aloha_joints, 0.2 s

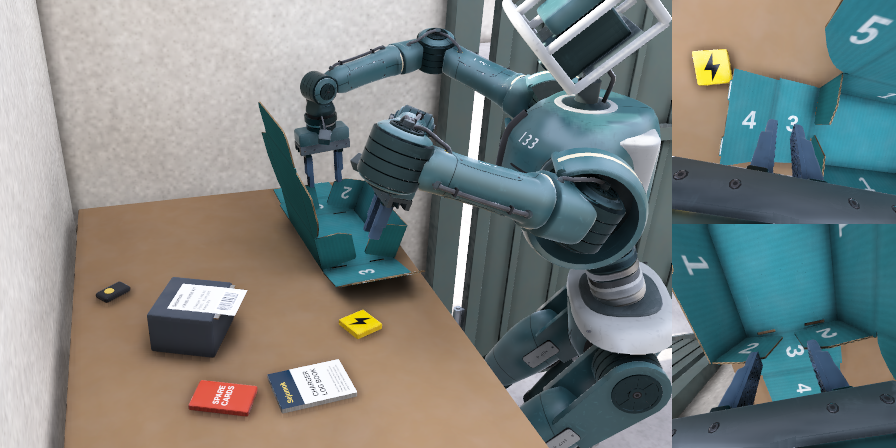R joints 108 39 -111 86 105 -85 -75, 510 -229 93, -6 -4 -100, 88 47 -7, 53. L joints 112 21 -101 121 90 -83 125, 375 44 122, 29 7 -95, 44 -90 7, 17. Torso joints 317. Base. Camera 273 1229 756, 13 -88 -47, -99 -15 1
[1.963, 0.370, -1.771, 2.111, 1.577, -1.453, 2.184, 0.15, 1.878, 0.684, -1.944, 1.501, 1.835, -1.485, -1.309, 0.48, 0.317, 0.000, 0.000, 0.000]

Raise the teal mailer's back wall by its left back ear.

[1.935, 0.557, -1.734, 2.172, 1.687, -1.413, 2.068, 0.13, 1.866, 0.685, -1.944, 1.501, 1.828, -1.467, -1.309, 0.39, 0.317, 0.000, 0.000, 0.000]
